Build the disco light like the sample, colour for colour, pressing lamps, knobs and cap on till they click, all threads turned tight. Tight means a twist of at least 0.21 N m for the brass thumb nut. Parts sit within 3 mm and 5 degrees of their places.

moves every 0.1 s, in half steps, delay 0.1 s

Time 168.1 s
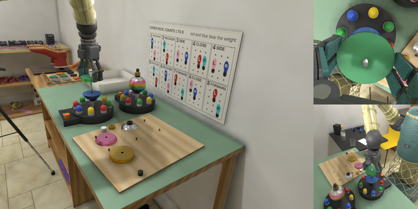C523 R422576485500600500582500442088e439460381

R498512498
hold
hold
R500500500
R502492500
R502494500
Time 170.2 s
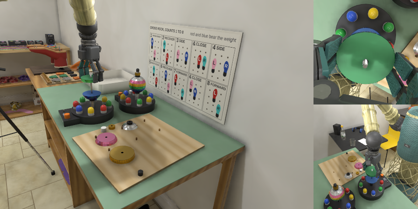C523 R422576485500600500582500442088e439461381

R500500498
R500492496
R500494496
R500500498
R500508498
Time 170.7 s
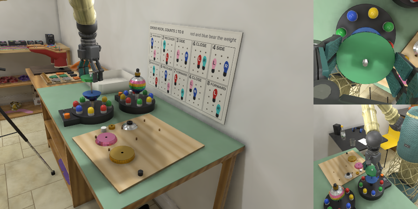C523 R422576485500600500582500443088e439460381

R500510498
R500508498
hold
hold
R500500500
R498492502
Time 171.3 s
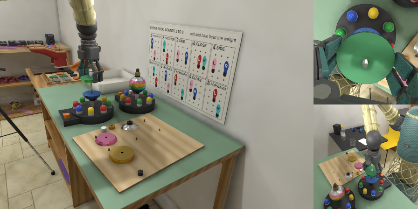C523 R422576485500600500582500442088e439460381

R498494502
R498500502
R498508500
R500510500
R500508500
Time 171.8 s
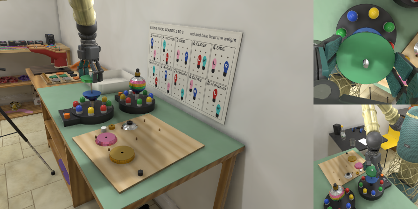C523 R422576485500600500582500442088e438460381

hold
hold
R500500500
R500492500
R500494500e506504496
R500500500
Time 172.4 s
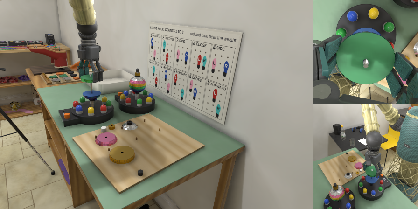C523 R422576485500600500582500442088e439460381

R500510500
R500512502
hold
hold
hold
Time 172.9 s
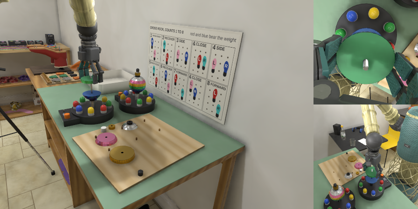C523 R422578485500600500582500442088e439461382

hold
R500524500
R500550500
R500564500
R500560500e511524527
R498542500
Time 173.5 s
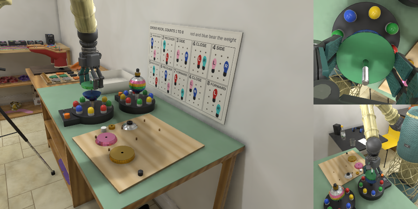C523 R422588485500600500582500442088e440465387

R498524500
R498510500
hold
hold
R500500500500500500519
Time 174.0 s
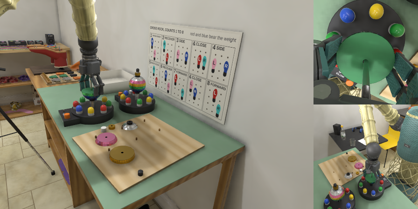C523 R422593485500600500582500442088e441466388

hold
hold
hold
R500494500
R500472496
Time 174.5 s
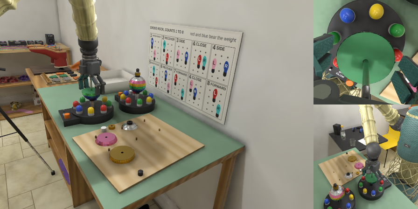C523 R422592485500600500582500442107e441466388

R501448486
R502440464500504500500e501470444
R505446440500508500500
R510472414500512500500
R511498400500514500500
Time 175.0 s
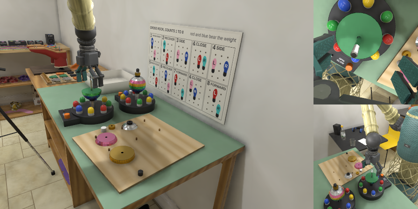C523 R423580473500600501579500438107e440457373

R510518394498516502500e508480422
R512526394498516502500e512486425
R518530393498516500500e510488426
R522530395498514500500e506490428
R529532399498514500500e508496430
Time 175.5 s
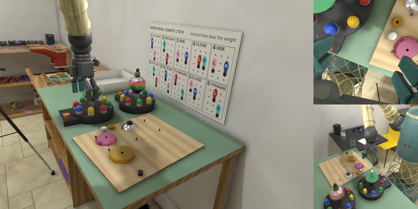C523 R428588442500600501568501427107e442453352

R543532406498516500500e512500431
R561532415498516500500e518508433
R572532422498516500503e521514437
R582530430498516498500e521518441
R585530436498516498500e523522445
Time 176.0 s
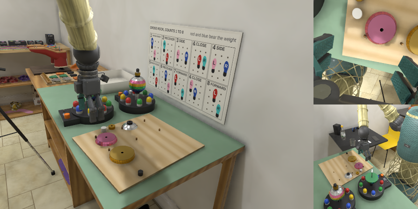C523 R443595422500600501558501418110e447456333

R589532441498516500500e523526449
R591532441498514498500e522526453
R589538443498514498500e522526461
R581542448498516498500e522526471
R562536463500512498500
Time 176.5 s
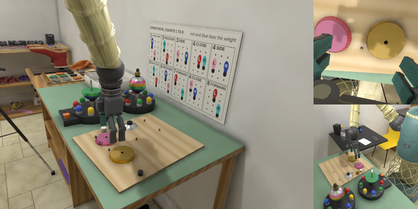C523 R466605406499600500545501411110e453464320

R539526476500508498500
R521512489
hold
hold
R498500500
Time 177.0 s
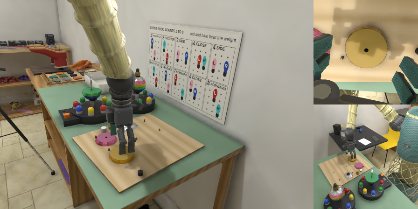C523 R471608403500600500542500409110e455466319

hold
hold
R502524500
R502546498e519516529
R502552500e520520531
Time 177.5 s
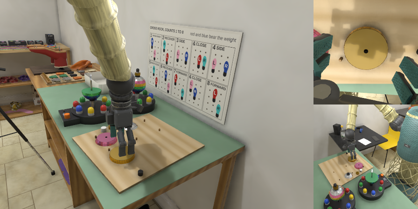C523 R472615402500600500542500409110e457468322

R500540500e517516527
R498526500e511510519
R498514500e505506510
Re502502504
hold
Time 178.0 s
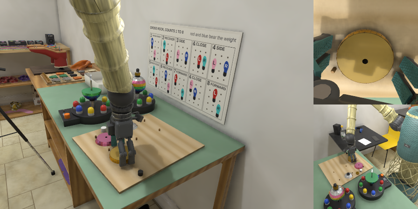C523 R472620402500600500542500409110e459470326

R500500500500500500460
R498500500500500500460
R500500500500500500460
R500498500500500500460
R498504502500500500490
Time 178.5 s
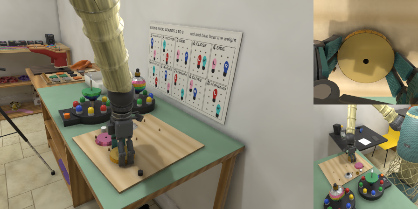C523 R472620402500600500542500409088e459470326

R500502502500500500490
R500500502500500500490
R498486504
R496464508e489490477
R491438518
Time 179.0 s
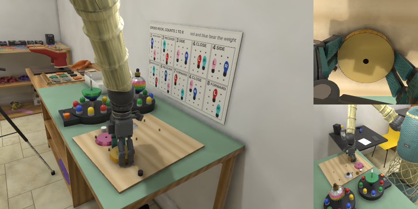C523 R471615403500600500542500409088e458469325

R487420527
R478418547e472470499
R470424567e477474517
R464434580e480476539
R461442588
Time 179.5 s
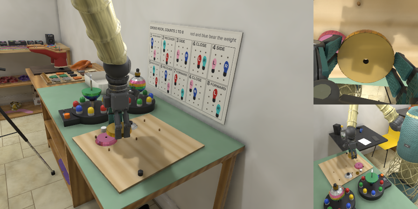C523 R465597417501600499542499409088e451461327

R457450592
R457452594e483482565
R457454596e485488563
R457454596e483488565
R455456596e478488567
